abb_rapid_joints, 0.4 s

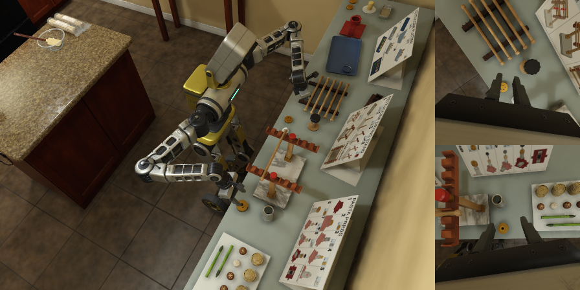R joints 91 108 -82 133 -91 70 16, 338 -389 263, 45 8 -89, 17 -98 0, 55. L joints 100 65 -105 130 -107 95 107, 366 297 201, 17 30 -94, 68 -72 -11, 23. Torso joints 458. Base. Camera 633 -856 1572, -33 42 -84, 87 49 -10
T_ROB_R: MoveAbsJ [90.6,107.8,-81.9,133.0,-91.5,70.2,16.5], vmax, fine, tool0;
T_ROB_R: g_MoveTo 54.6;
T_ROB_L: MoveAbsJ [100.2,65.1,-104.9,130.3,-106.6,95.0,107.4], vmax, fine, tool0;
T_ROB_L: g_MoveTo 23.3;
Set_torso [458.3];
Set_base [0.0,0.0,0.0];

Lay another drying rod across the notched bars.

T_ROB_L: MoveAbsJ [94.5,76.0,-106.5,122.8,-115.1,92.5,118.4], vmax, fine, tool0;
